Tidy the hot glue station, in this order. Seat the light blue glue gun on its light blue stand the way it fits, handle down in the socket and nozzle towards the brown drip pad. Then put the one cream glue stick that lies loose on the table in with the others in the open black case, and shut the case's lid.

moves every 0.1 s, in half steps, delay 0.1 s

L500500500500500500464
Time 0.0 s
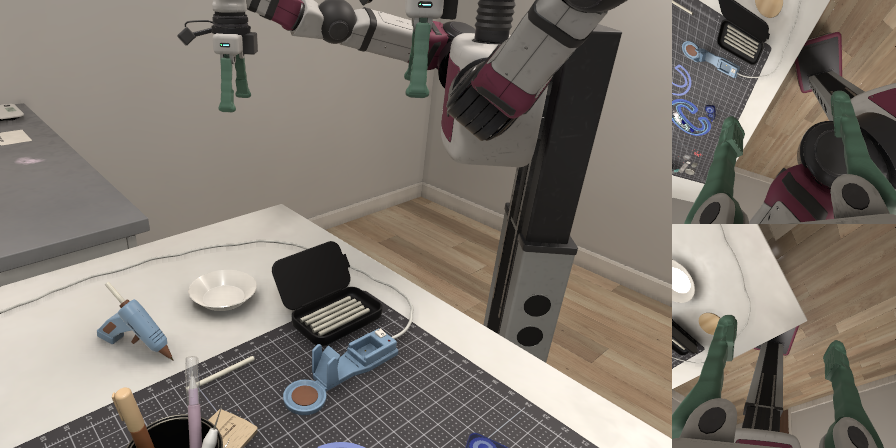C527 R453564503500600500510500599100e500528535 L530541443500600500510500600100e567499398

L492500498501496502500
L480498494501490506500
L461496486506480513500
L440496478511470519500
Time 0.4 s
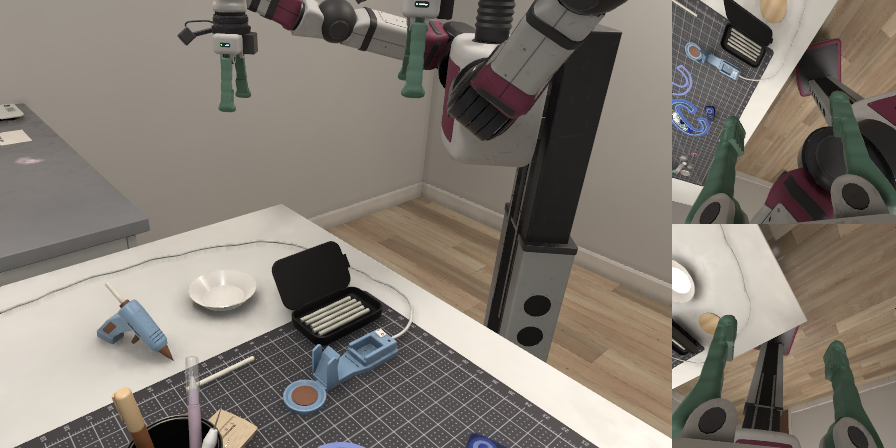C527 R453563503500600500510500599100e500527535 L527541442497600501504499600094e566500397

L421496471515460521500
L409496466518450522500
L404496465521444522500
L405496467524444520500
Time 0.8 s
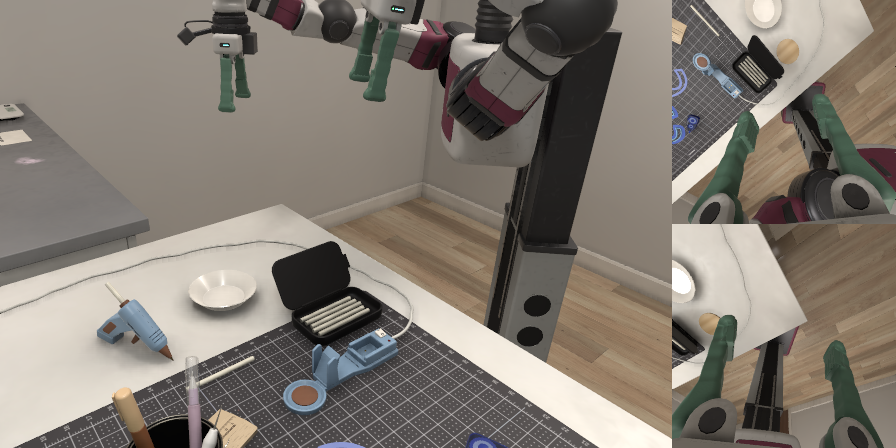C527 R452564503500600500510500599100e500527535 L509540435480597510473484595064e558509390

L409500466527444517500
L410504464527442514500
L409510462527442509500e466544490
R501500502 L413514462527444507500e464544494
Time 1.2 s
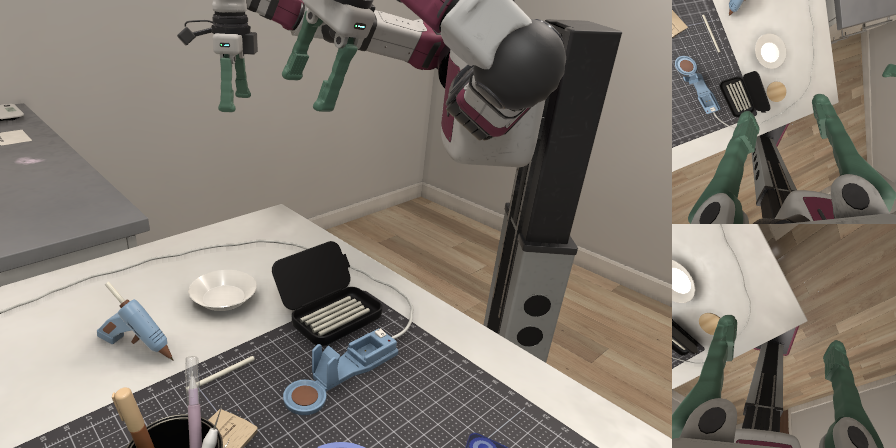C527 R452564503500600500510500599100e500527535 L488540427464591518439462569064e546522385

L417518464529444506500e460550496
L419522463532444502500e460550499
L422528461532444499500
L425536462530444496500
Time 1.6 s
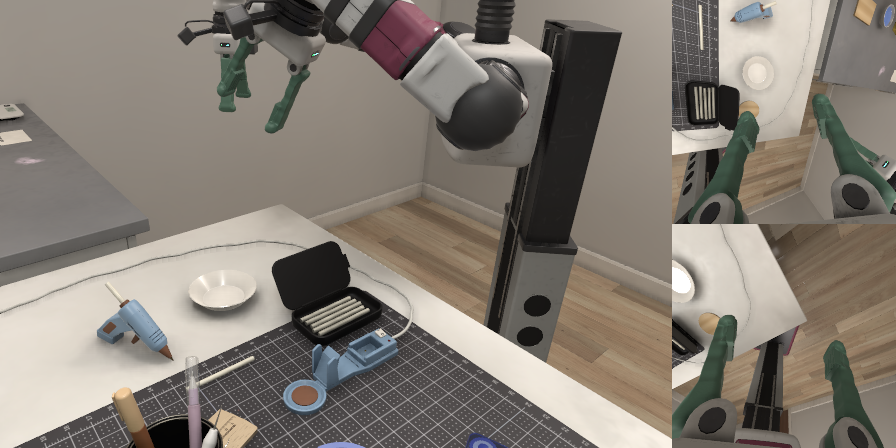C527 R453563503500600500510500599100e500528535 L470545419454586522418450528064e537533384

L428544462529444494500
L430550463529444494500
L435558462529444489500
L440566464529444487500
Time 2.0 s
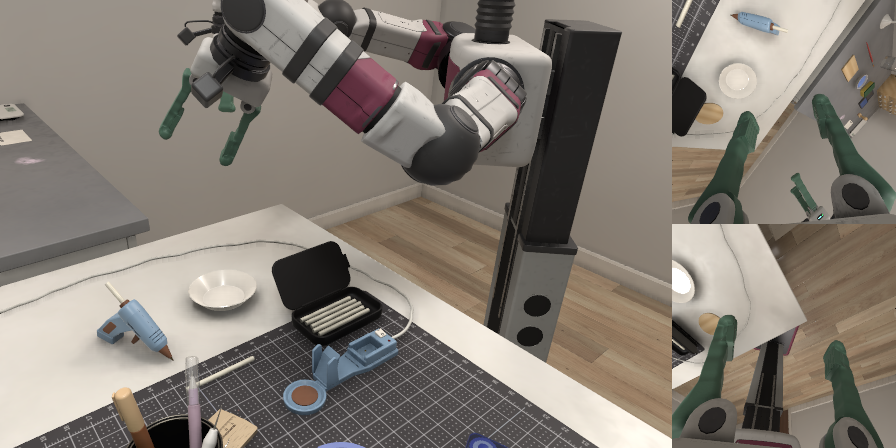C527 R453564503500600500510500599100e500528535 L455556410450584522413454480064e529544386

L445574463528444485500
L450580465527444483500
L459590467526444482500
L464598468525444480500
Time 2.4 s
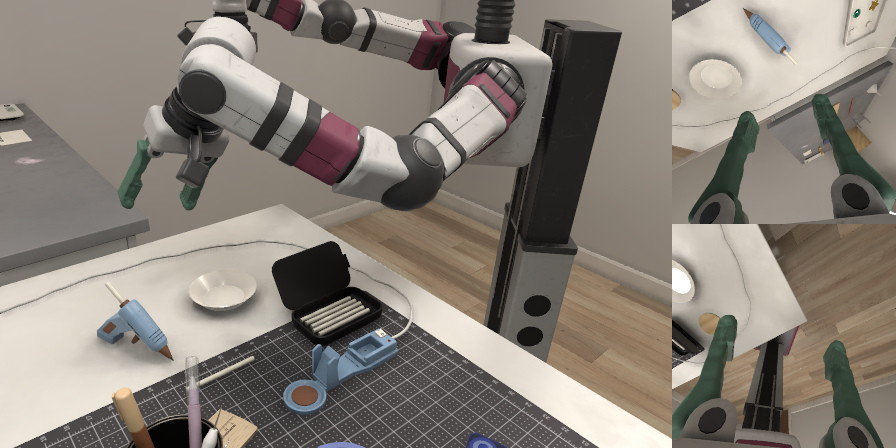C527 R453564503500600500510500599100e500528535 L443573403453586520426475437064e521554390

L472594470521448480500
L482586474516456481500
L492568479511466484500
L497544488506478491500
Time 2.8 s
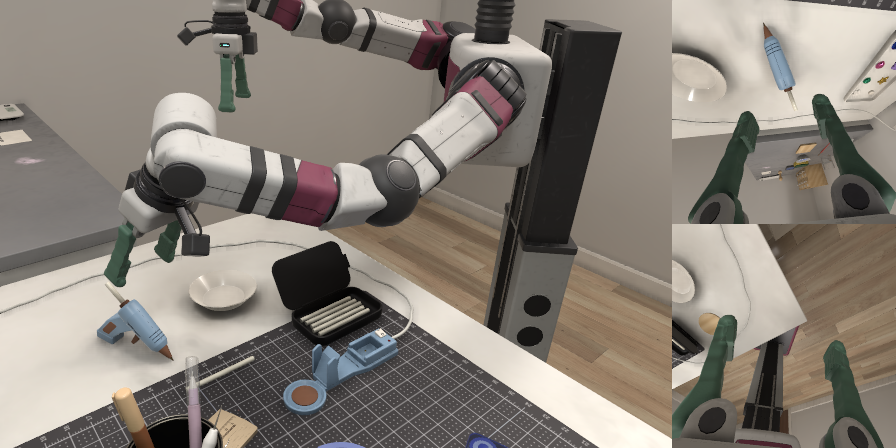C527 R452564503500600500510500599100e500528535 L437593397460590519451497413064e516562396

L500522493502488496500
L501508497
hold
hold
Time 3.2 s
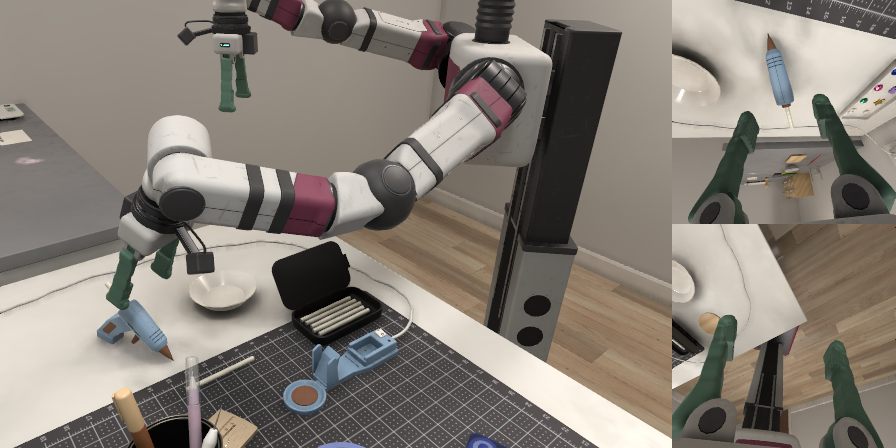C527 R453563503500600500510500599100e500528535 L437598395461591518459500409064e515564397

L498508501
L497522502
L492538502
L489550505
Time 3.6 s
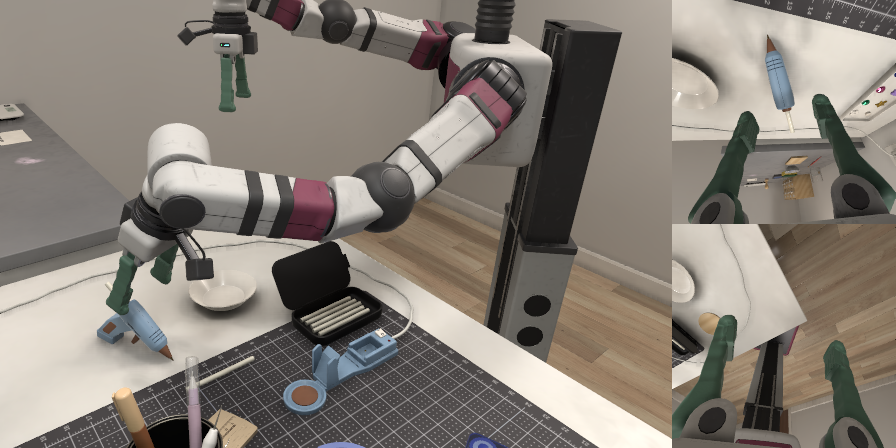C527 R453563503500600500510500599100e500528535 L437601396461591517458500409064e515565397

L487554506
L487552506
L487546506500498500500
L489536505
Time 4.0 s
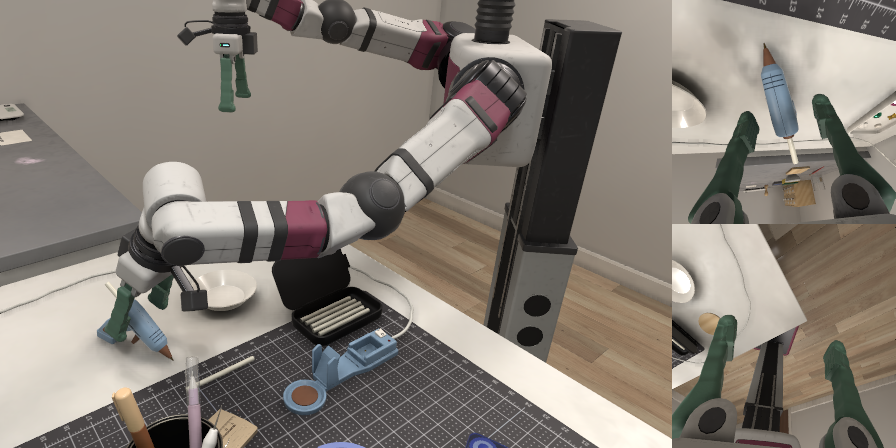C527 R453564503500600500510500599100e500528535 L434613397462591518458500409064e513569401

L490524504
L493514504
hold
hold
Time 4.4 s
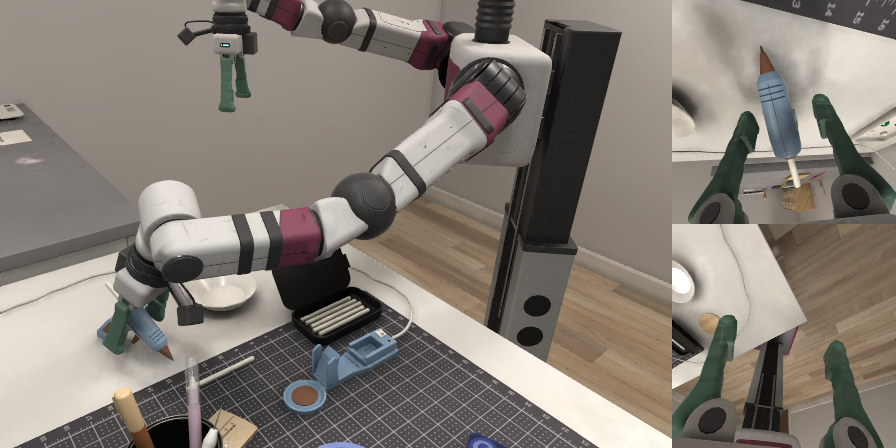C527 R453564503500600500510500599100e500528535 L432618398462591517459500409064e511571403

L502500499500500500460
L502500499500500500460
L500500500500500500460
hold
L501500502500500500460
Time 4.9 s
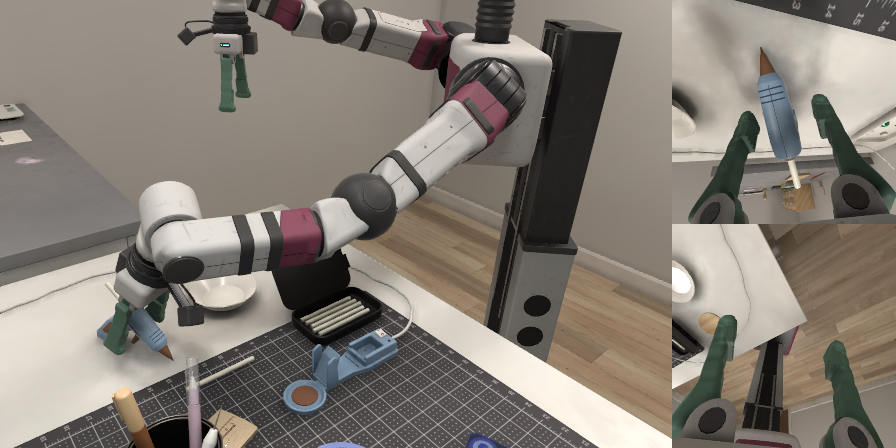C527 R453564503500600500510500599100e500528535 L432618397461591517459500409060e511571404

L501500502500500500460
L500498500500500500464
hold
L500500500
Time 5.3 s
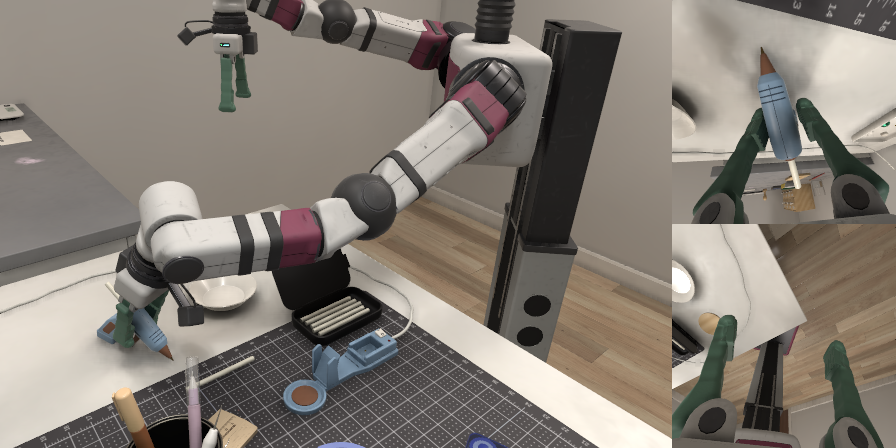C527 R453564503500600500510500599100e500528535 L432618398462591517459500409025e511571404

hold
hold
hold
hold
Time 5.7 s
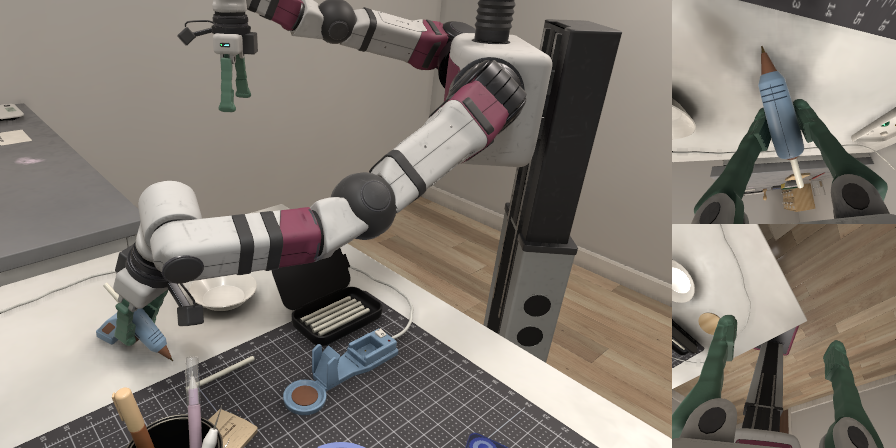C527 R453564503500600500510500599100e500528535 L432618398461591517459500409022e511571404

hold
L500498500
L500490500
L502480499
L504466500
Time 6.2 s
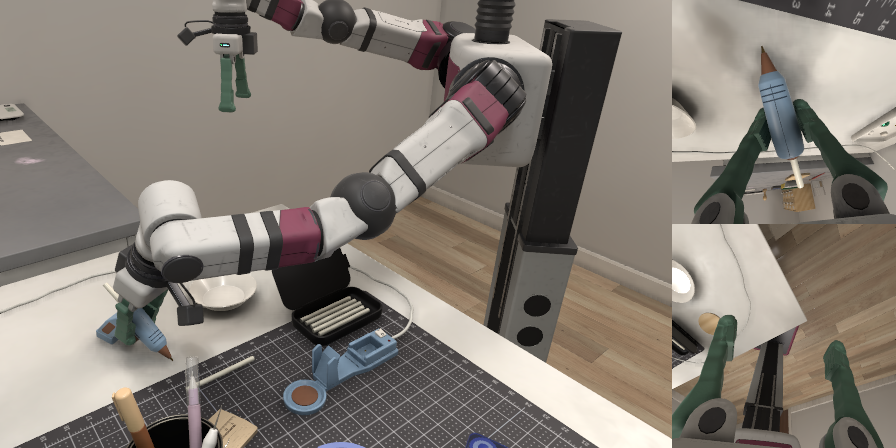C527 R453564503500600500510500599100e500528535 L432618397462591517459500409021e511570403

L504456500
L504462500
L503474501
hold
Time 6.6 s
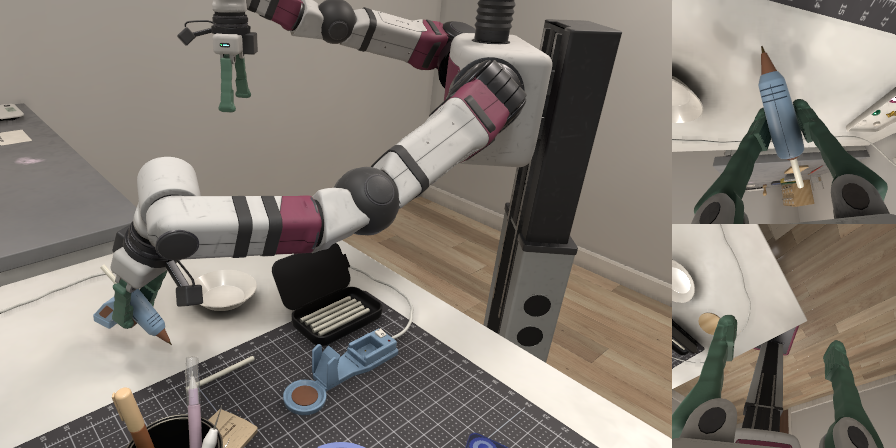C527 R453564503500600500510500599100e500528535 L433610397462591517459500409022e511568402

L500496500
hold
hold
L512496500498508501500
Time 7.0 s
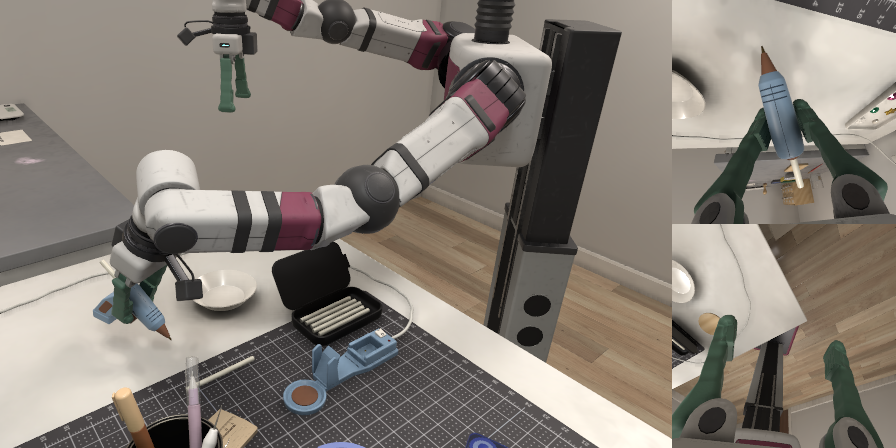C527 R452564503500600500510500599100e500528535 L433609397462591517459500409022e511567401

L522496498497520499500
L539496495497532499500
L554496493497542499500
L563494492496550500500
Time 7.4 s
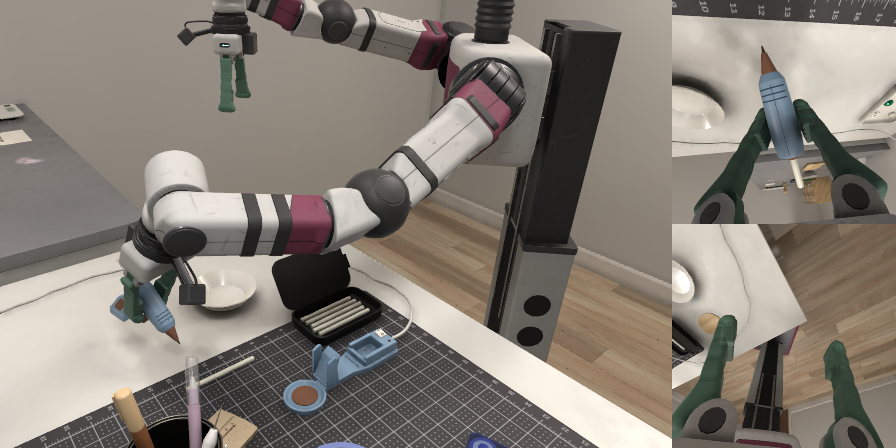C527 R452564503500600500510500599100e500528535 L439608396465591522443498418021e514567399

L566494493496554500500
L569494493495554499500
L569496493495554499500
L568496492495554499500
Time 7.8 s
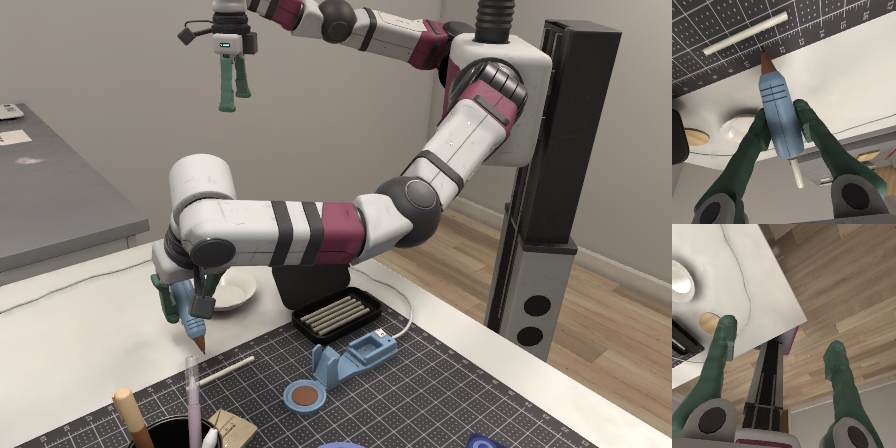C527 R453564503500600500510500599100e500528535 L453607395475592530415495447022e522567393

L568494492495554499500
L568494492495554499500
L568494492496554498500
L568494492496554498500
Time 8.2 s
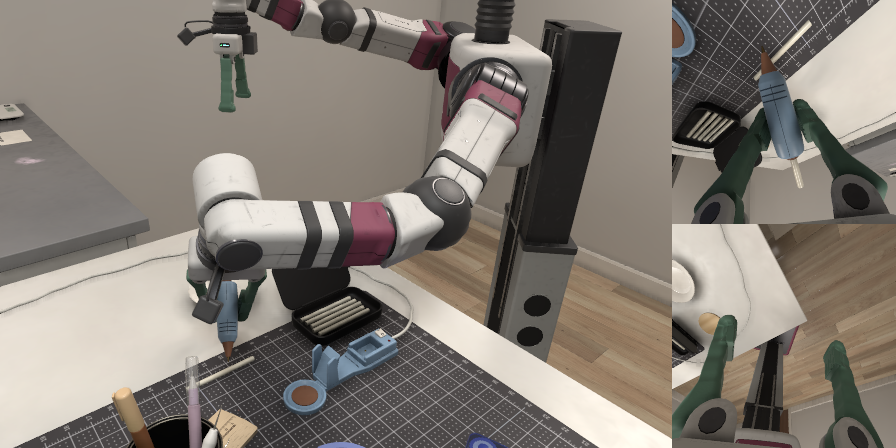C527 R453564503500600500510500599100e500528535 L468606393489594533401493486022e530565388

L568494492495554499500
L568494489495554499500
L568494489495554499500
L568494489495554499500
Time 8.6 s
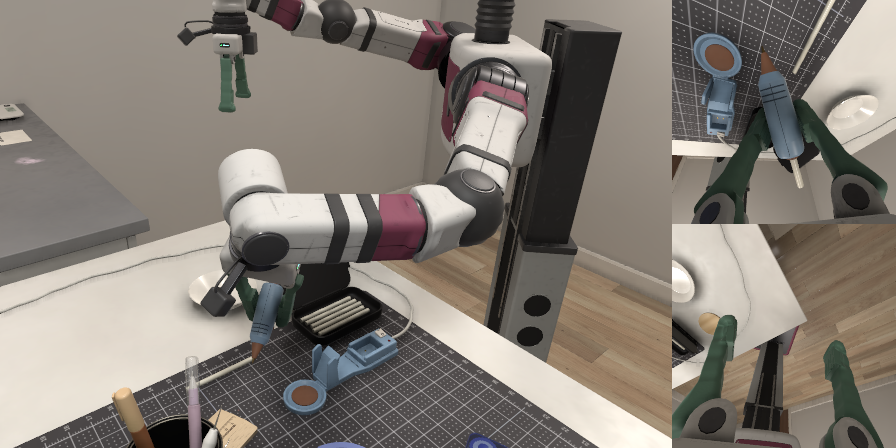C527 R453564503500600500510500599100e500528535 L483605390503595531404494527022e538561384

L568496489495554499500
L568496489495554499500
L564496489496552498500
L551502492496542498500
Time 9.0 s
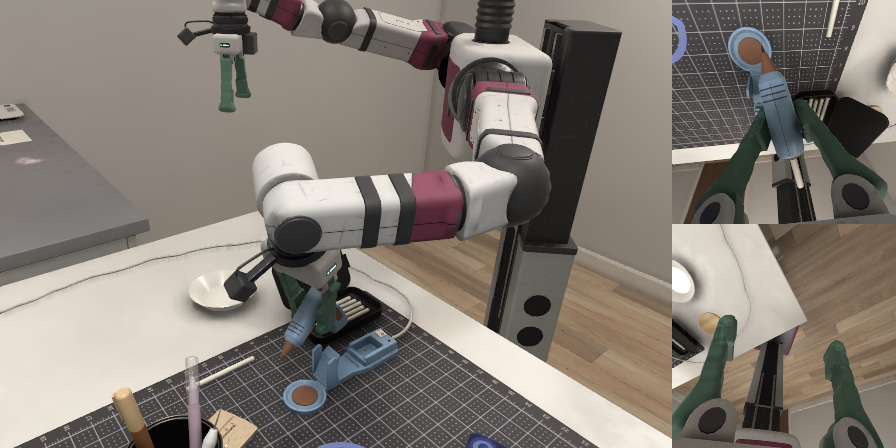C527 R453564503500600500510500599100e500528535 L497604388514596523423496563021e548553380

L539510495497530499500
L522512498500518500500
L508510498500508500500
L502506499
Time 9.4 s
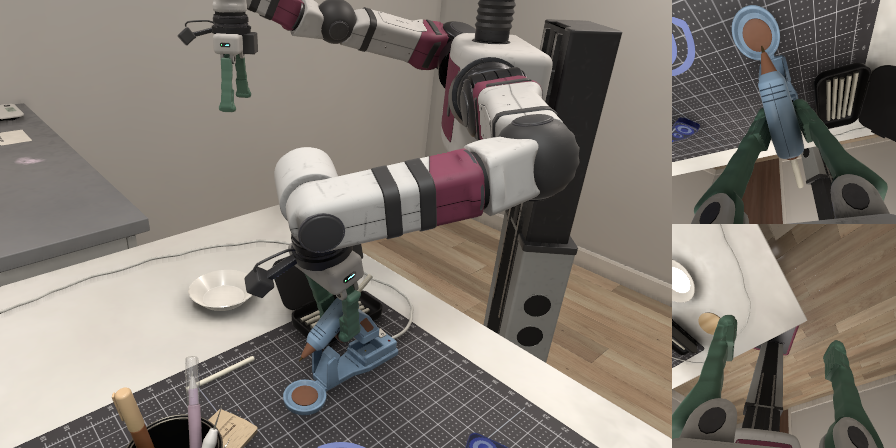C527 R453563503500600500510500599100e500528535 L504607387519597518437497578021e553545380

hold
hold
hold
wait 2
L503500501
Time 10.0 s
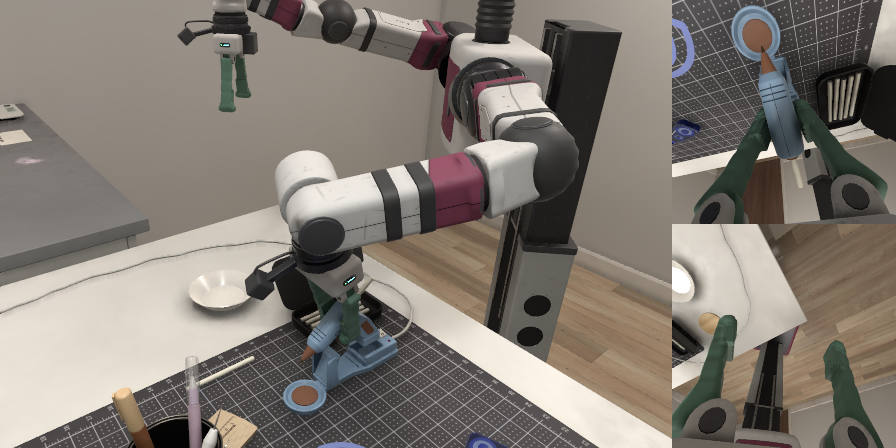C527 R453564503500600500510500599100e500528535 L504607387519597518437498578022e553545380

L503502501
L503506501500498500500
L504508502
L502508503
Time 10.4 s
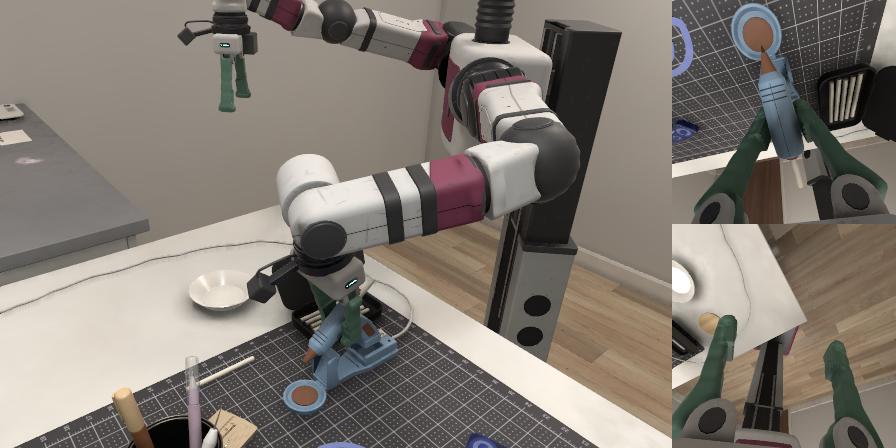C527 R453564503500600500510500599100e500528535 L505608387519597518437498577022e553545380

L501506502
L501506502
L501506502
L500506500
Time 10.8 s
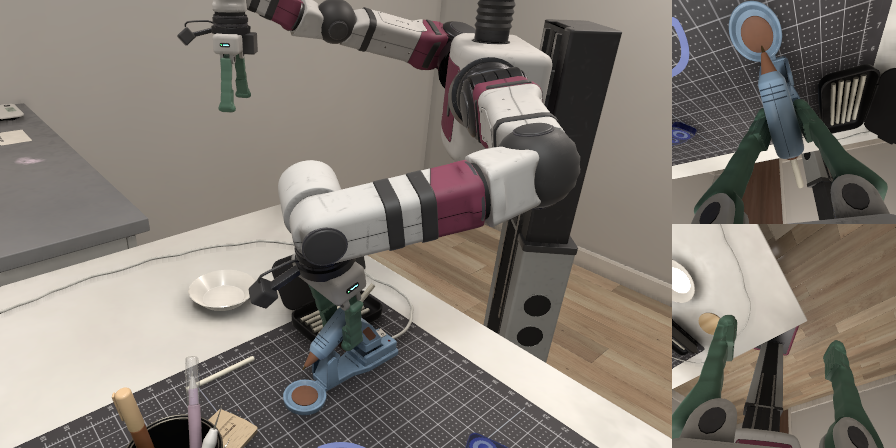C527 R453564503500600500510500599100e500528535 L505610387519597518437498577022e553547379

L500508500
L500508500
L501508502
L501510502
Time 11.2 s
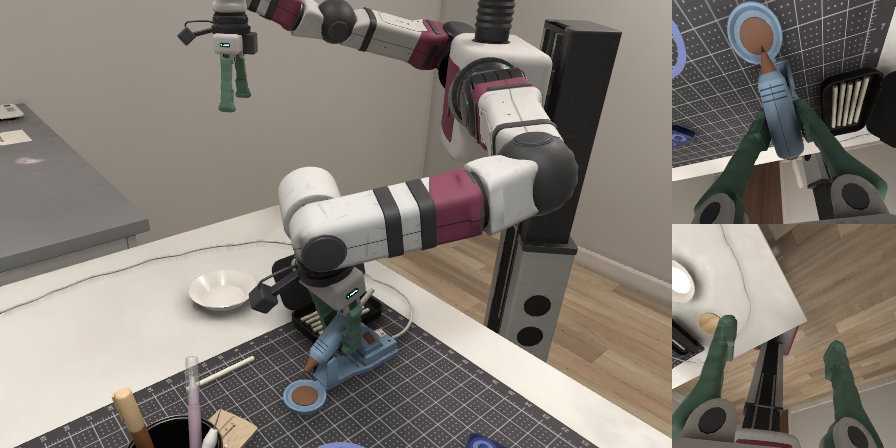C527 R453563503500600500510500599100e500528535 L505612387519597518437498577021e553549379

L500498500
hold
hold
hold
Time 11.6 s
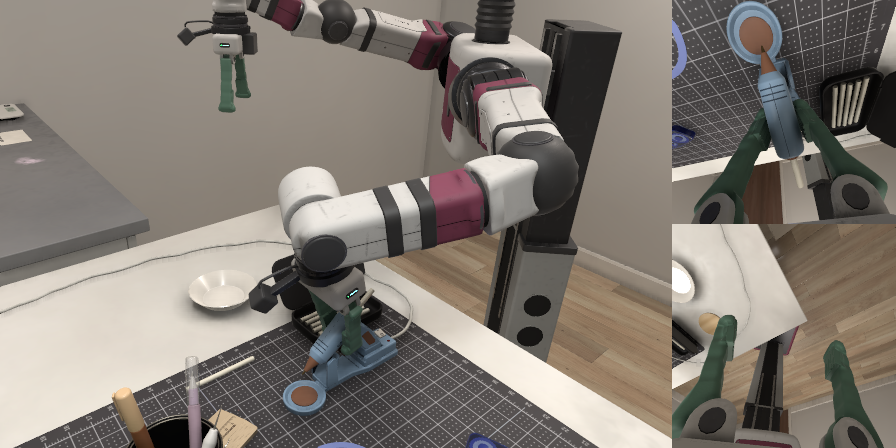C527 R453564503500600500510500599100e500528535 L505612387519597518437498577022e554549379

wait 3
L501500502
L501502502501500497500
L501504502
L501504502
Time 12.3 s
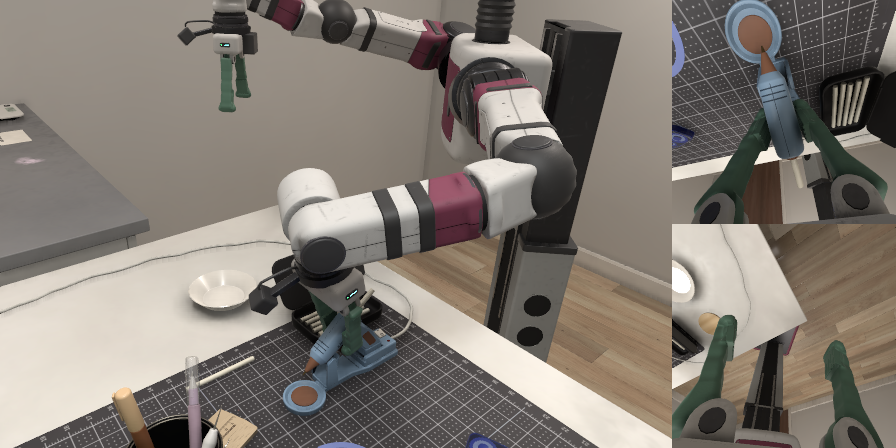C527 R453564503500600500510500599100e500528535 L505612387520596518437498577022e553550379

L501506502
L503506501
L503506501
L500506500
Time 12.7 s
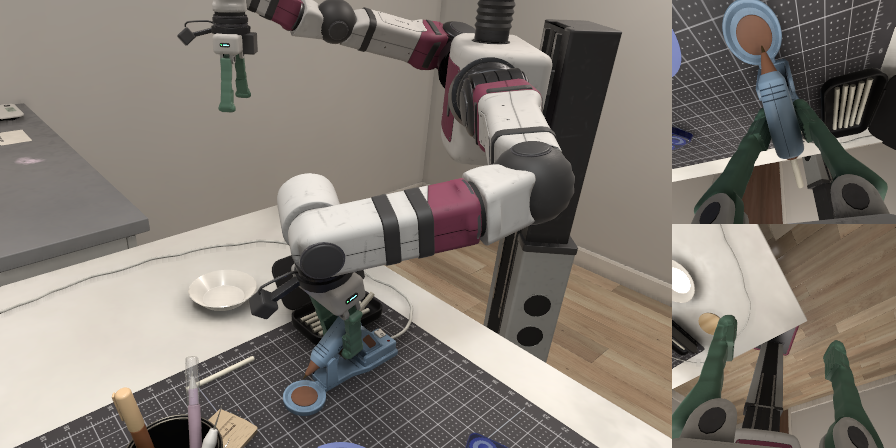C527 R453564503500600500510500599100e500528535 L505614387520596518437498577021e553552380

L500504500
L500506500
L501510502
L500500500
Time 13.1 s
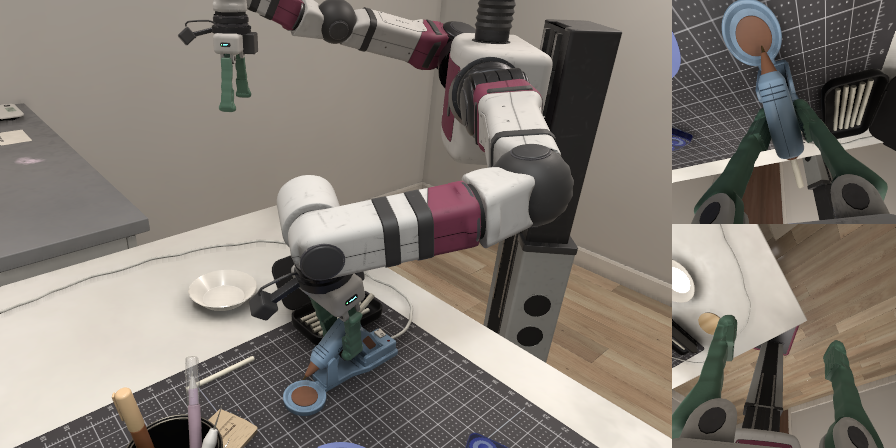C527 R453563503500600500510500599100e500528535 L505614387520596518437498577021e553553380

hold
hold
hold
hold
